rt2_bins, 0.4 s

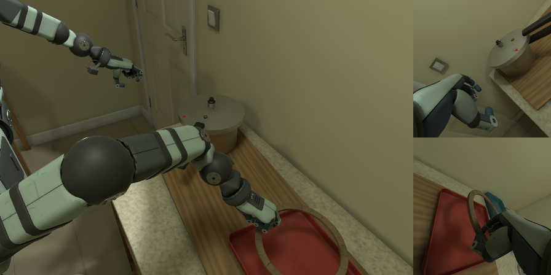R 614 -282 121, 5 -5 -100, 73 -68 7, 1, tips 18 31 88, 15 51 91, 5 38 53, -8 36 47. L 476 343 223, 17 -1 -98, -98 0 -17, 25, tips 13 -13 91, 13 -66 92, 6 -37 63, -8 -34 56. Base. Camera 324 -600 712, 33 71 -62, 90 -43 0

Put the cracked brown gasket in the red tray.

0 130 134 98 115 126 128 255 128 128 128 128 127 127 128 128 128 128 128 128 128 128 128 128 128 128 174 128 128 128 128 128 128 128 128 128 128 128 128 128 128 128
